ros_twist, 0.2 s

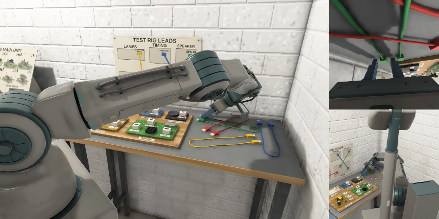R 720 104 819, -16 69 -71, -97 -23 -1, 32. Base. Camera 50 -413 1204, 59 70 -40, 76 -65 -1

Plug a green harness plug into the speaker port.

twist: {linear: {x: 0.000, y: 0.001, z: -0.002}, angular: {x: 0.00, y: 0.00, z: 0.00}}
gripper: {position: 0.000}
cmd_vel: {linear: {x: 0.000, y: 0.000}, angular: {z: 0.00}}
